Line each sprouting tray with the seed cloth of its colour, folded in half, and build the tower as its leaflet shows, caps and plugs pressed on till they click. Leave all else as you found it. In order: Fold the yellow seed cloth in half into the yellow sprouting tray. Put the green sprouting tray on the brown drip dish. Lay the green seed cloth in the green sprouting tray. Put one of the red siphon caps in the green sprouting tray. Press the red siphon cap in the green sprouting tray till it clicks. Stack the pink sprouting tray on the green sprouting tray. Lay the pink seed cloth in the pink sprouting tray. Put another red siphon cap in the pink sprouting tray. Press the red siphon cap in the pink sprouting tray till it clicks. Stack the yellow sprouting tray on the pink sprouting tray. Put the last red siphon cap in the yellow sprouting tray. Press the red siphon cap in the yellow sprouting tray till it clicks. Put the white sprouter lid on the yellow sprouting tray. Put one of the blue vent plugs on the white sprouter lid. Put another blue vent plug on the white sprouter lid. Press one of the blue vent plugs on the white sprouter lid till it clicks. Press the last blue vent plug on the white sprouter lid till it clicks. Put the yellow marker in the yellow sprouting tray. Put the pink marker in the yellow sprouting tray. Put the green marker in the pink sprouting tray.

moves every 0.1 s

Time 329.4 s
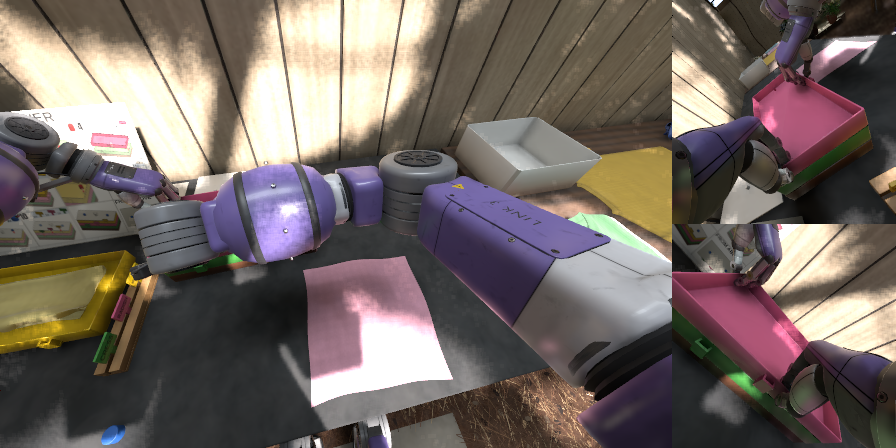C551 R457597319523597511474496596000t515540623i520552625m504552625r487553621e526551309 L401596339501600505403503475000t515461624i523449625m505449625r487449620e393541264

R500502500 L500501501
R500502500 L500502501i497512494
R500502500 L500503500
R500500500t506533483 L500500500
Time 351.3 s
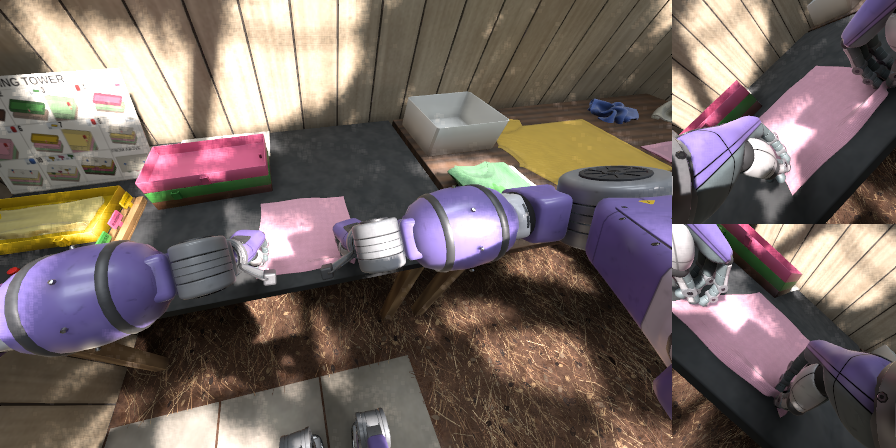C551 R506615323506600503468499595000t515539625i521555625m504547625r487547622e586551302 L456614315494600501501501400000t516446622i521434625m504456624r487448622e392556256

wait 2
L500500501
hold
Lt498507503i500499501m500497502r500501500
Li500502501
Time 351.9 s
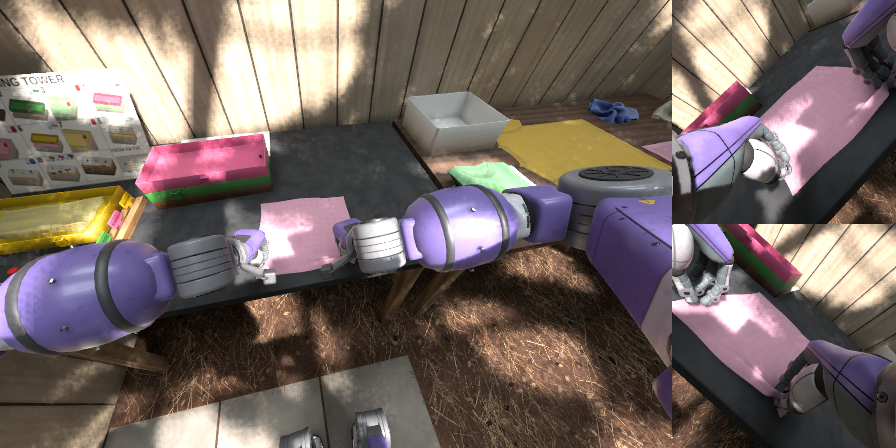C551 R506615323506600503468499595000t515539625i521555625m504547625r487547622e586551302 L456614315494600501501501400000t517450622i521432625m504453624r487448622e392556256

Lt498506502
Lt499515501i500507500m500487501r500490500
L501501501t499520500i500499500m500483501r500487500
L501501502t499523500i500493500m500481500r500483500
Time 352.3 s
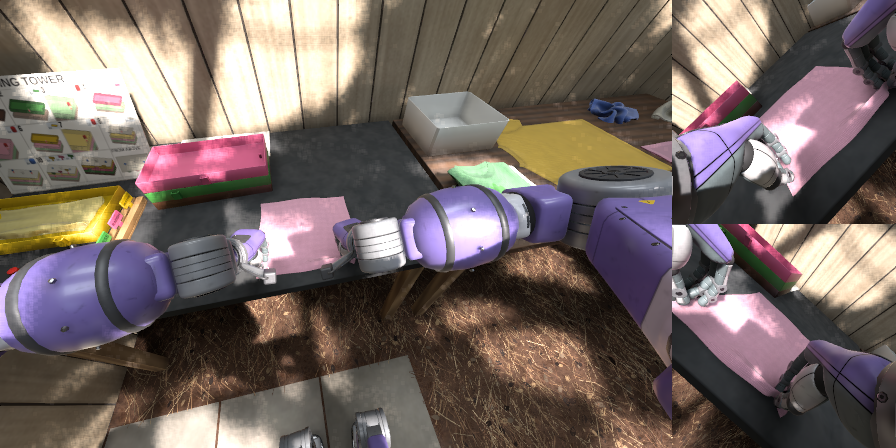C551 R506615323506600503468499595000t515539625i521555625m504547625r487547622e586551302 L456614316494600501501501400010t516464625i521436626m504442626r487442622e392556256

L501500502501500500500t499517500i500489500m500484500r500484500
L501500502
L501500502
L501500503
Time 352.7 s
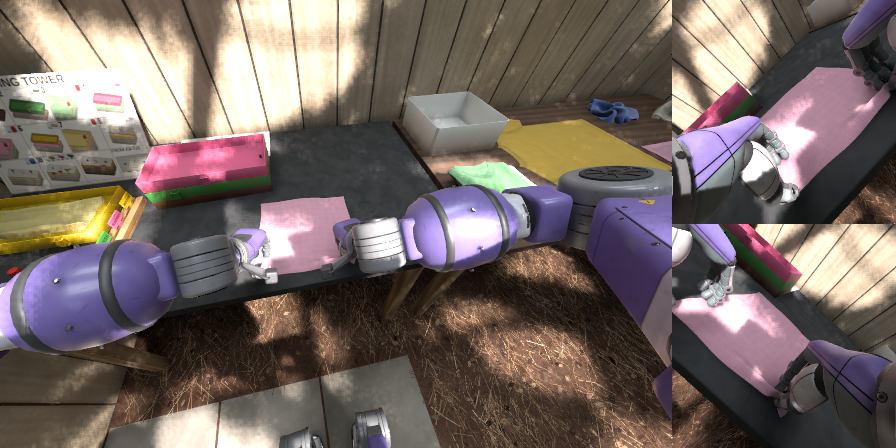C551 R506615323506600503468499595000t515539625i521555625m504547625r487547622e586551302 L457614316494600502501502400038t515480625i521426626m504427626r487426622e392556256

L501500503r500499500
L501501502
L501501502
L501500502
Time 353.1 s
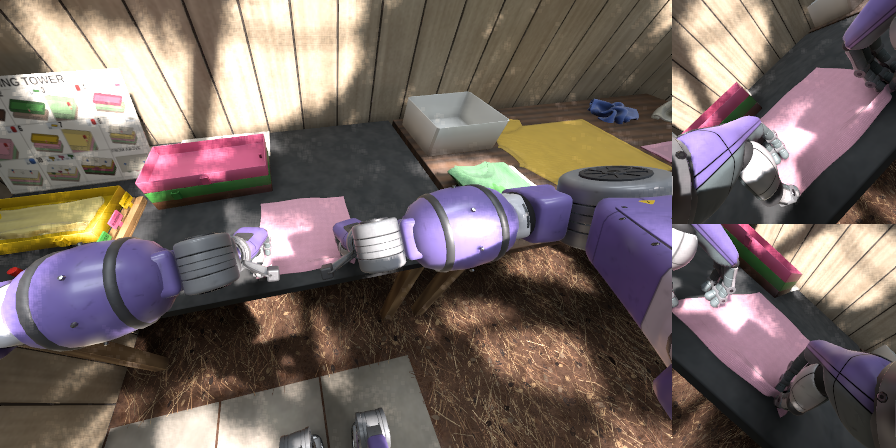C551 R506615323506600503468499595000t515539625i521555625m504547625r487547622e586551302 L457614317494600502501502400040t515481625i521426626m504426626r487425622e393556257

L501500502
L501500502
hold
L501500502501499500500
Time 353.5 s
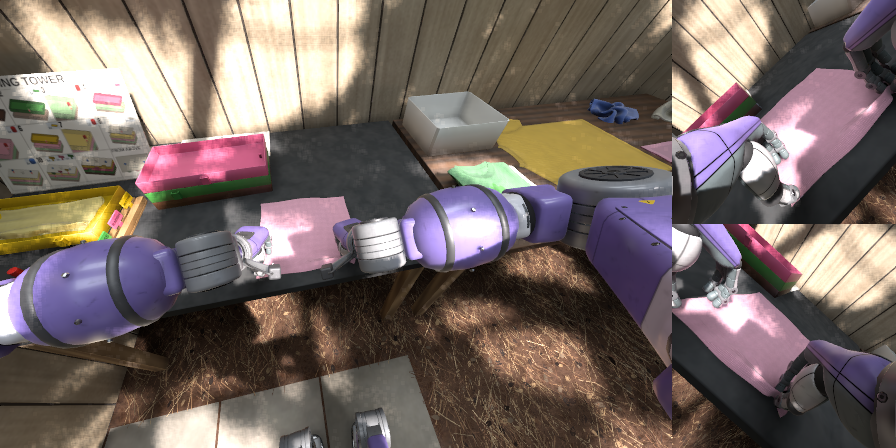C551 R506615323506600503468499595000t515539625i521555625m504547625r487547622e586551302 L457614318494600502501502400040t515481625i521426626m504426626r487425622e393556258

hold
L501501501
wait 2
L500500501
hold
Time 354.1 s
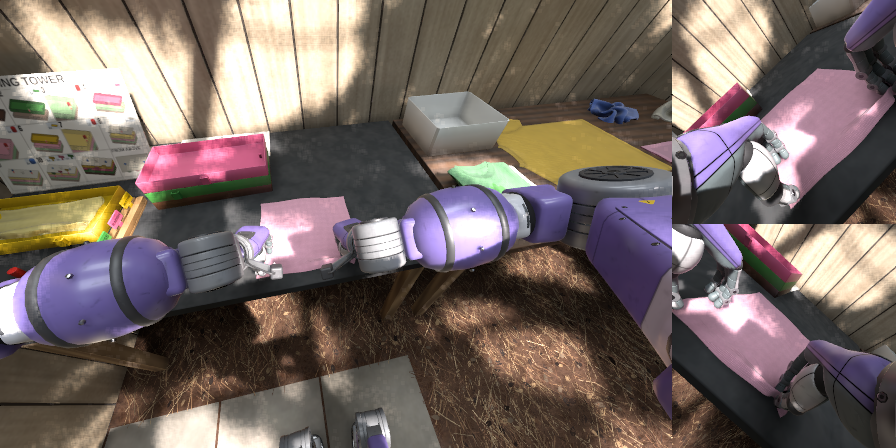C551 R506615323506600503468499595000t515539625i521555625m504547625r487547622e586551302 L458614318494600503502503400040t515481625i521426626m504426626r487425622e394557258

L501501499
L501503496
L501504495
L500504498
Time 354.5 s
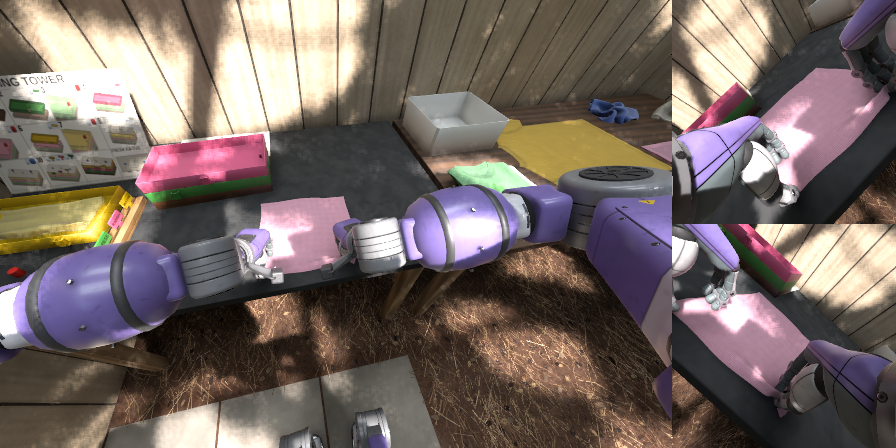C551 R506615323506600503468499595000t515539625i521555625m504547625r487547622e586551302 L458615317494600503502503400040t515481625i521426626m504426626r487425622e394558257

L500504500
L500504500
hold
L499504500
Lt501500500
hold
hold
L499503500t501499500
hold
Lt501499500
L500503500
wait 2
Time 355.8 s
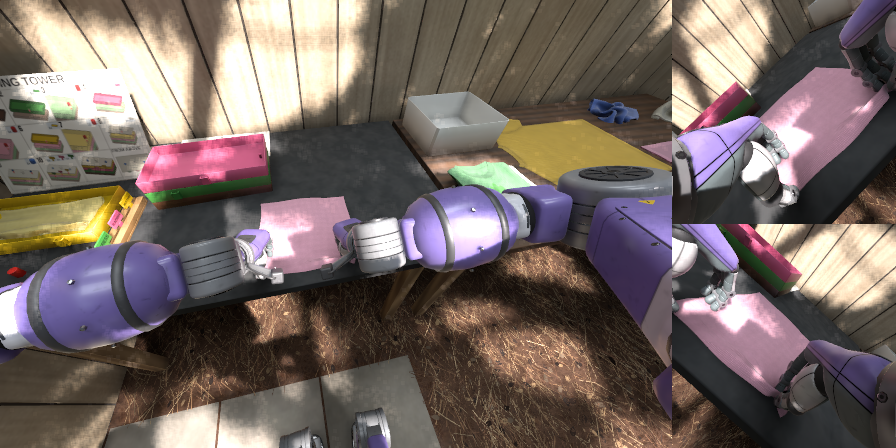C551 R506615323506600503468499595000t515539625i521555625m504547625r487547622e586551302 L458615317494600503502503400040t515481624i521426626m504426626r487425622e394558257

Lt501495500i500506500m500506500r500505500
L500503501499500500500t500495500
Li500506500r500505500
Lt500495500i500506500m500506500r500506500
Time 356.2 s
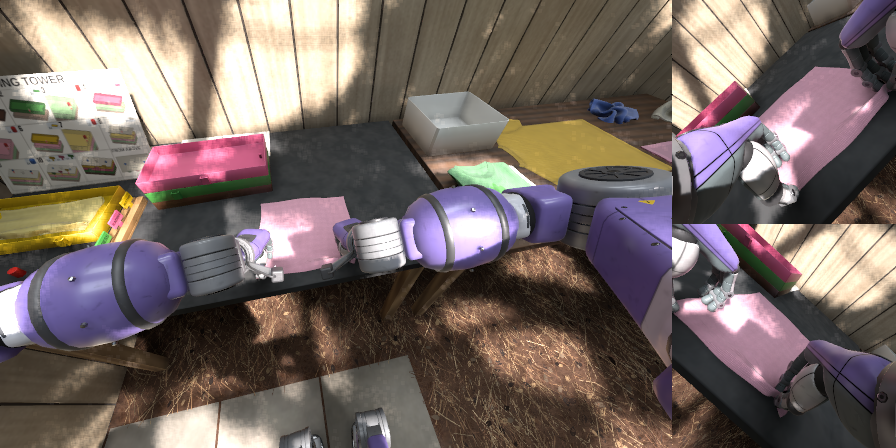C551 R506615323506600503468499595000t515539625i521555625m504547625r487547622e586551302 L458615317494600501502501400035t514480625i521430626m504431626r487430622e394558258

Lt501494500i500506500m500506500r500505500
Lt501493500i500507500m500506500r500506500
Lt501493499i500508499m500506499r500506500
L500504499t500493500i500505499m500506500r500506500
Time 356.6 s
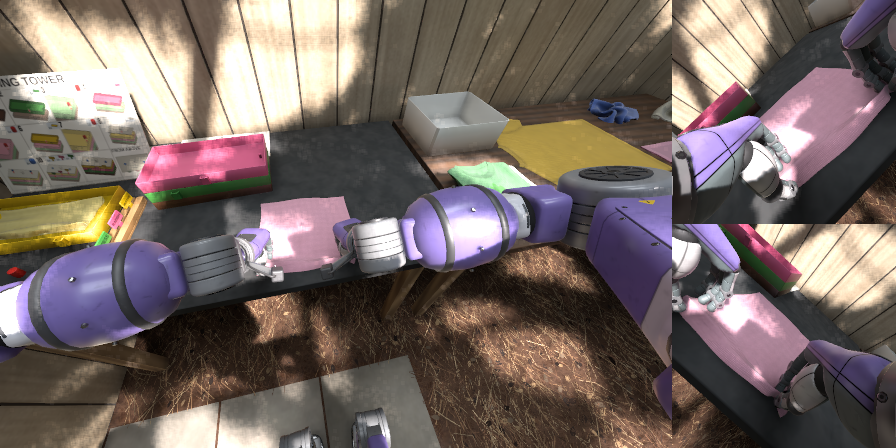C551 R506615323506600503468499595000t515539625i521555625m504547625r487547622e586551302 L458615317494600502502502400022t515474624i521434627m504439625r487438622e394558258

Lt500494500m500505500r500506500
Lt500495500i500503499m500505500r500506500
Lt500494500m500506500r500506500
Lt500494500r500506500
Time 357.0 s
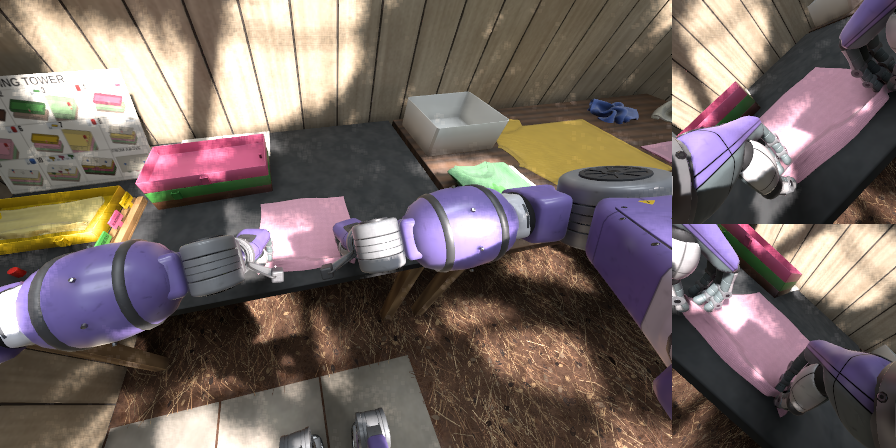C551 R506615323506600503468499595000t515539625i521555625m504547625r487547622e586551302 L458615317494600502502502400014t515470625i521437625m504445626r487445622e394558258

Lt500493500m500506500r500506500
L499504500t500492499m500506500r500506500
Lt500490499m500506500r500505499
Lt500490499
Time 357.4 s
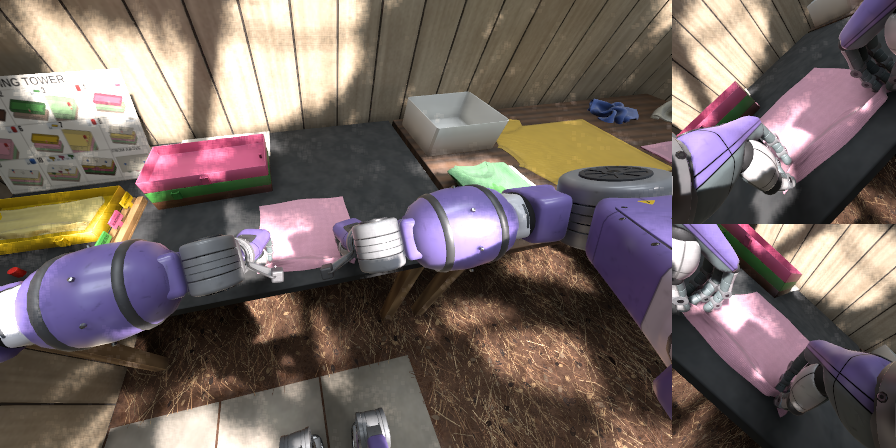C551 R506615323506600503468499595000t515539625i521555625m504547625r487547622e586551302 L458615317494600502502502400009t515467626i521437625m504451626r487451622e394558258

L499503501t500490499
Lt500488498
Lt500488498
Lt500490498i500501500r500498500
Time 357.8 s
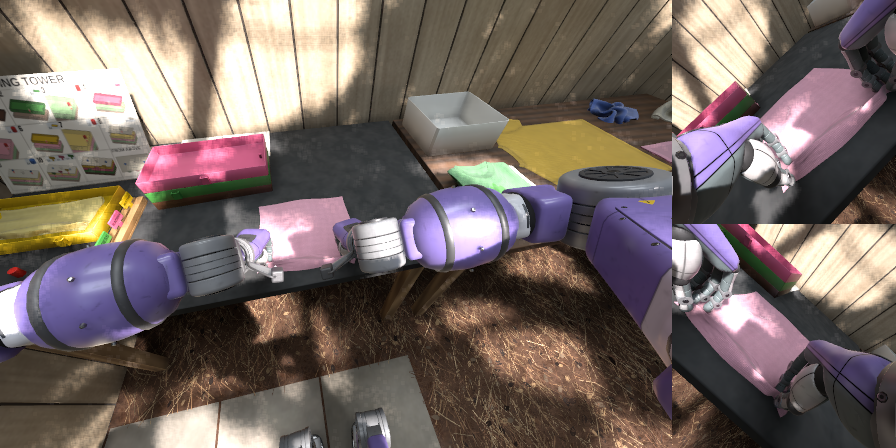C551 R506615323506600503468499595000t515539625i521555625m504547625r487547622e586551302 L458615317494600502502502400005t514464626i521437625m504451627r487452621e394558258

Lt501488496i500504499m500504498r500499500
Lt501484494i500506498m501505497
Lt502482494i499506498m501506497
hold
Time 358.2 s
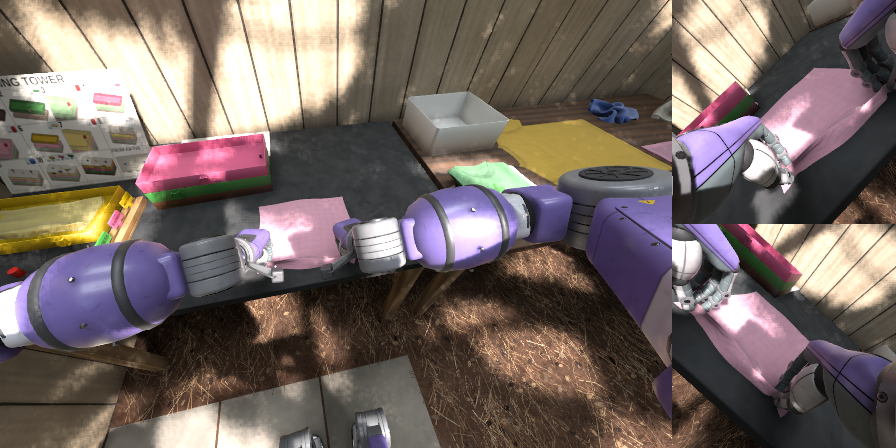C551 R506615323506600503468499595000t515539625i521555625m504547625r487547622e586551302 L458615317494600502502502400000t515461625i521441624m504451626r487451621e394558258

hold
L499504501
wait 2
L500503500
R501502501
L499502500
R501501501 L499501499
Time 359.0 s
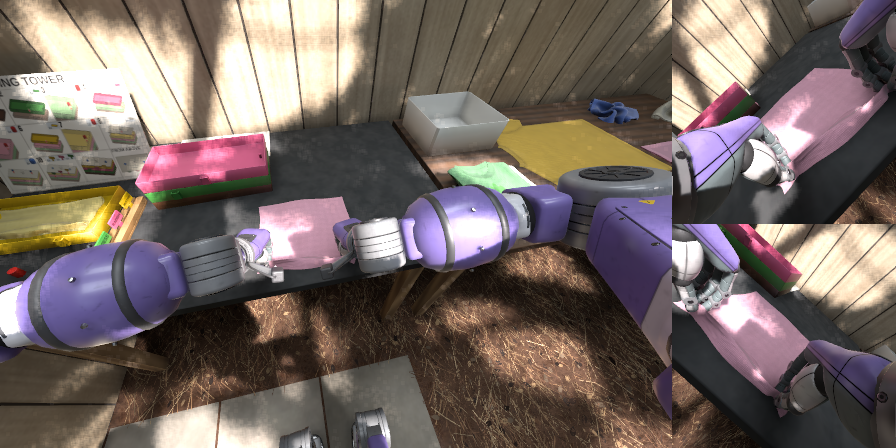C551 R506615323506600503468499595000t515539625i521555625m504547625r487547622e586551302 L458615317494600502502502400000t517459625i520441624m504451626r487451621e394558258

hold
R501500501 L500501500
L500500500
R500499501 L500499500
R500496501 L499497500
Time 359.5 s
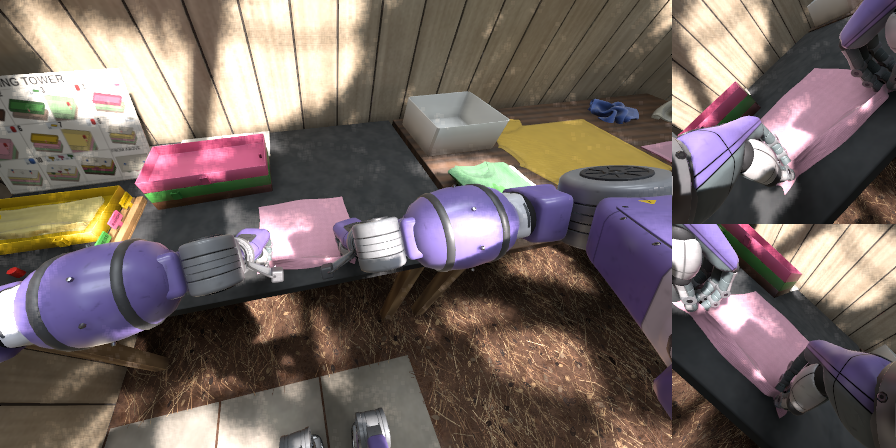C551 R506615323506600503468499595000t515539625i521555625m504547625r487547622e586551302 L458615317494600502502502400000t517458625i520441624m504451627r487451621e394557257

R500493501 L499494501
R500492501 L500492502
R500493502 L500492502
R500493502 L500492501
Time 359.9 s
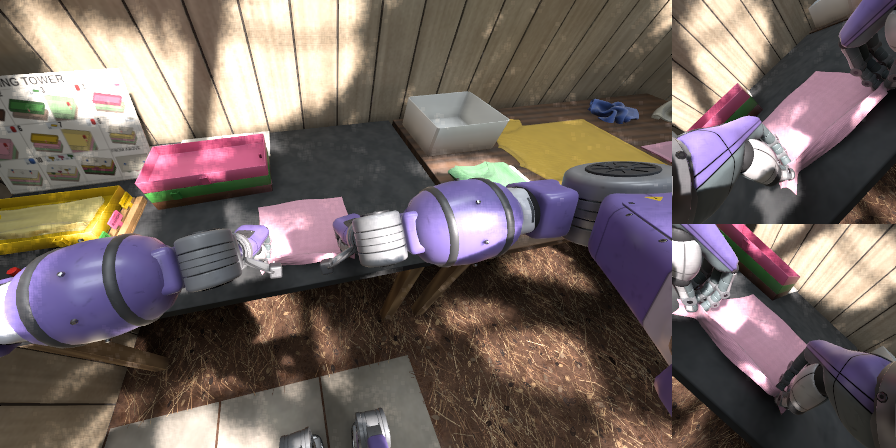C551 R506611324506600503468499595000t515542624i521555625m504545624r487547622e586550303 L458612317494600502502502400000t518457625i520440624m504451627r487451621e394556258

R500492502 L499492501
R500492502 L499492501
R500493502 L500493501
R500496501 L500496501
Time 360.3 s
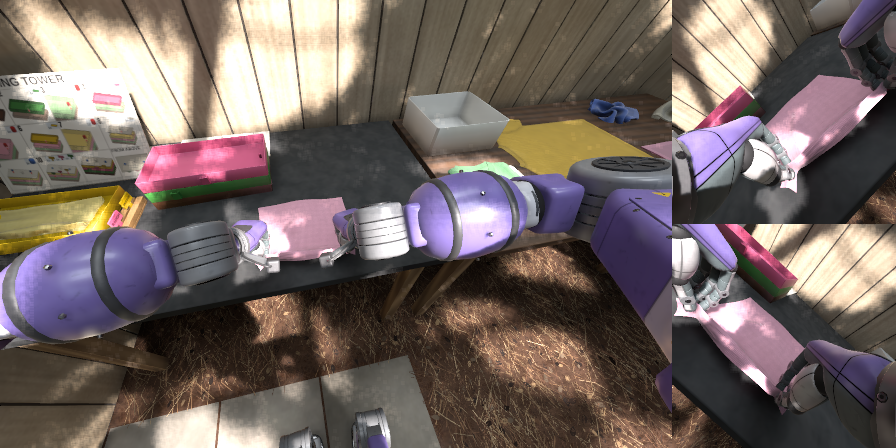C551 R506608324506600503468499595000t515542624i521555625m504545624r487547622e586548303 L458608318494600502502502400000t518457625i520440624m504451627r487451621e393555258

L500498500
hold
hold
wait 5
R499492504 L498493503501500500500
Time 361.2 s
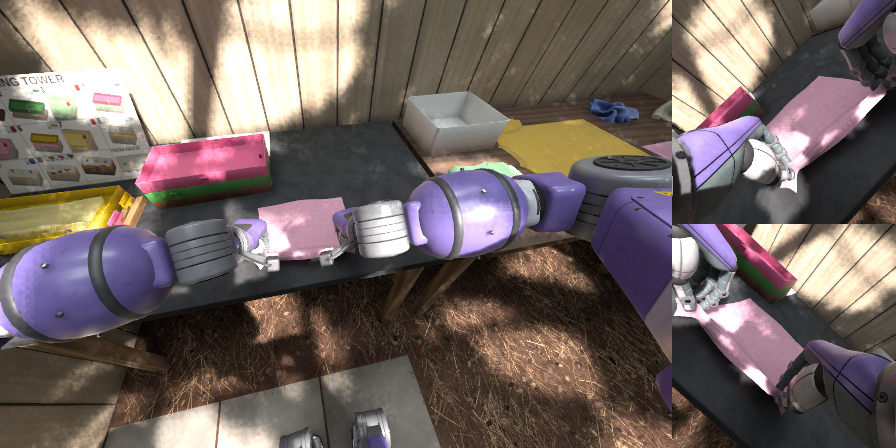C551 R506608324506600503468499595000t515542624i521555625m504545624r487547622e586548303 L458608318494600502502502400000t518457625i520440624m504451627r487451621e393555258

R498485508501500501500 L498485506
R498482509502499501500 L498482508501500500500
R499482509502499501500e502488502 L498482508502500500500
R499482509501499501500e502487502 L497481508502499499500
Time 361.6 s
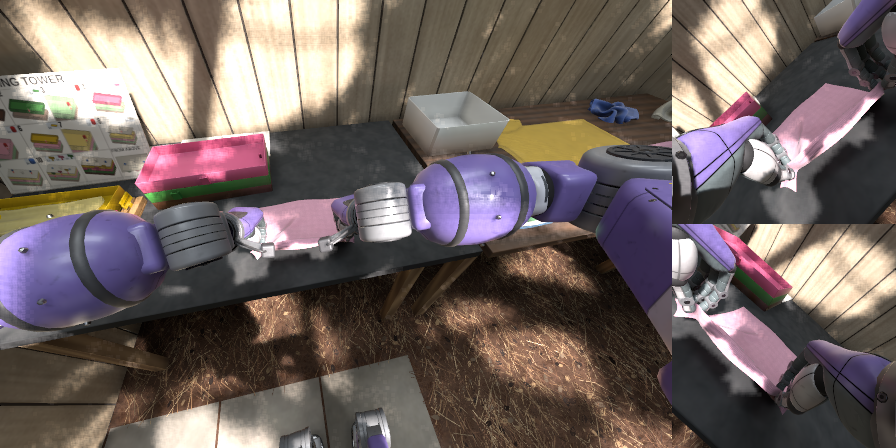C551 R505601328505600505467497594000t515542624i521555626m504545624r487547622e587544304 L457601321494600504502504400000t518457625i520440624m504451627r487451621e393552259

R498483509501499501500e502490502 L497483507502499499500
R498482509502500502500e501491502 L498483507e499490504
R498481509 L498482508502500500500e499489504
R498481509502499501500 L498481508e500490504
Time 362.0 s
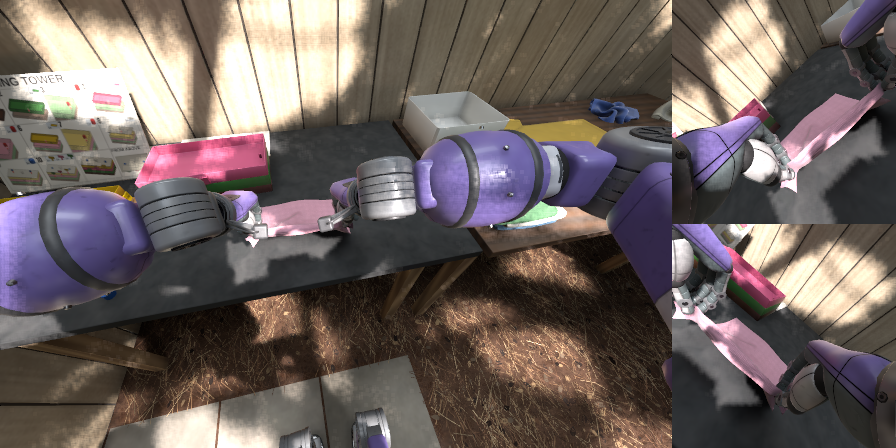C551 R504593332502600507467494594000t515542624i521555626m504545624r487547622e587540305 L456593324495600507503507400000t518457625i520440624m504451627r487451621e392548261

R499482509502499501500 L498482508502499499500e500492503
R499480508502499501500 L498480506502499499500
R499478507502499501500 L499478504502499500500
R500478506502499501500 L499477504503499500500
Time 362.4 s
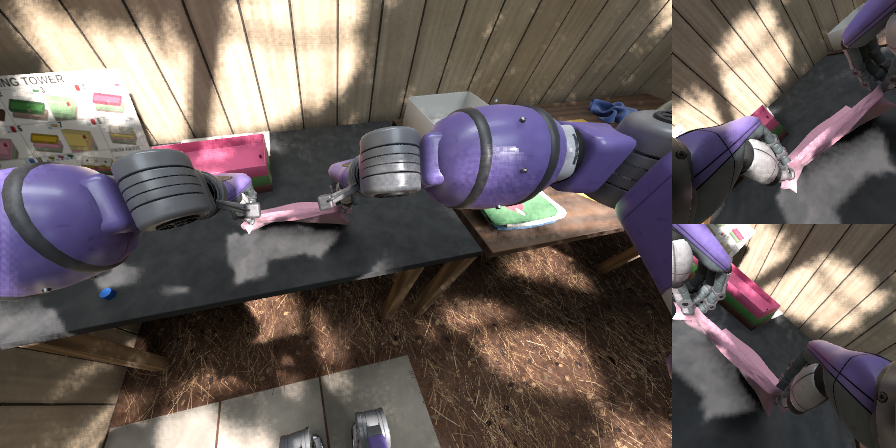C551 R503584336501599510465491593000t515542624i521555626m504545624r487547622e588536305 L455584327495599509504510401000t518457625i520440624m504451627r487451621e392544262

R500478506503499502500 L499477504503499500500
R500478506503499502500 L498477504503499500500
R500477506502499501500 L498477503503500500500
R500477506502499501500 L498478503503500500500
